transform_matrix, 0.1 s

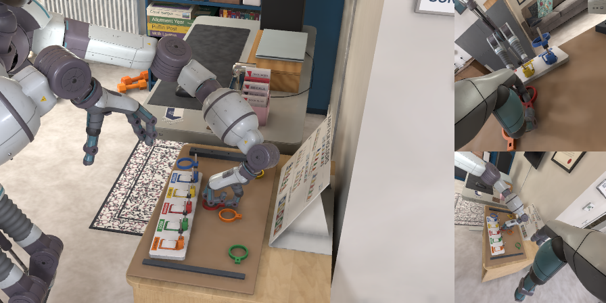R 477 -341 523, 0 0 -100, 72 70 0, 119, tips 21 -14 152, 30 130 154, 6 130 155. L 693 112 8, -4 -1 -100, 100 5 -4, 6, tips 24 -38 133, 27 -75 135, 9 -54 86. Camera 739 -1412 1230, -2 84 -55, 100 4 3
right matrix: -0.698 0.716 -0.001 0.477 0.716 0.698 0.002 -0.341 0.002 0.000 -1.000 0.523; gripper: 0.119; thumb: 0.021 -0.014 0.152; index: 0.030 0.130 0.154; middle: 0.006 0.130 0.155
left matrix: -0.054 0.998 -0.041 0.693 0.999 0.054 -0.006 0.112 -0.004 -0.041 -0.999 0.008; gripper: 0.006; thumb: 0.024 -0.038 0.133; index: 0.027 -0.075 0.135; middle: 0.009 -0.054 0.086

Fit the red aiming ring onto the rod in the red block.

right matrix: -0.699 0.716 -0.001 0.477 0.716 0.699 0.002 -0.341 0.002 0.000 -1.000 0.523
left matrix: -0.055 0.998 -0.040 0.693 0.998 0.054 -0.006 0.112 -0.004 -0.040 -0.999 0.008; gripper: 0.000; thumb: 0.024 -0.044 0.131; index: 0.028 -0.069 0.133; middle: 0.009 -0.054 0.082
